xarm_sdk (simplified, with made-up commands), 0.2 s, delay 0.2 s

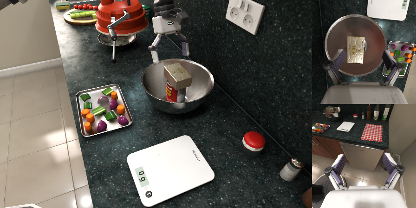R 547 -279 274, 48 80 -36, 86 -50 4, 96. L 589 651 212, 28 -27 -92, -69 -73 0, 96. Camera 761 77 581, -27 67 -69, 93 36 0
right.set_servo_cartesian([546.6, -278.6, 274.4, 173.4, -68.4, 66.1])
right.set_gripper_position(850)
left.set_servo_cartesian([589.4, 651.4, 212.3, 179.7, -23.0, -43.2])
left.set_gripper_position(850)

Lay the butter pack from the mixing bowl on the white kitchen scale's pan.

right.set_servo_cartesian([546.6, -277.9, 274.5, 173.3, -68.5, 66.2])
left.set_servo_cartesian([589.2, 683.7, 190.3, 180.0, -20.6, -44.8])
